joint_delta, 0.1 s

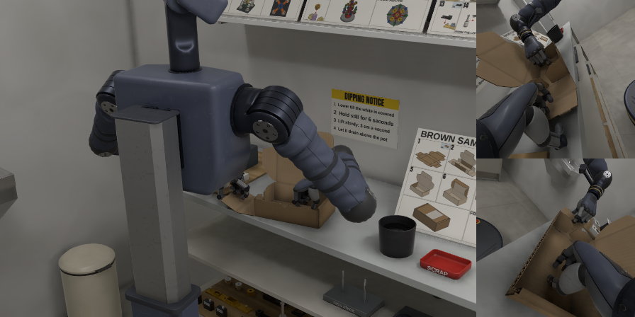R joints 28 28 -39 87 71 -75 -64, 472 -106 17, 1 2 -100, -4 100 2, 7, tips 16 33 123, 15 65 125, 7 44 74, -10 40 66, -21 39 60. L joints 32 45 -55 87 99 -51 -70, 465 146 8, 2 -20 -98, -12 97 -20, 30, tips 16 -16 107, 16 -78 108, 6 -44 74, -10 -40 66, -22 -39 60. Torso joints 841. Base. Camera -1136 -872 878, 79 49 -36, 51 -86 -4

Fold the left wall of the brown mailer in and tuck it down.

R497493492478491506491508t501498501i498511501m500500500r500500500l500500500 L519486479506484509531500t500500499i500500500m500500500r500500500l500500500 B500500500
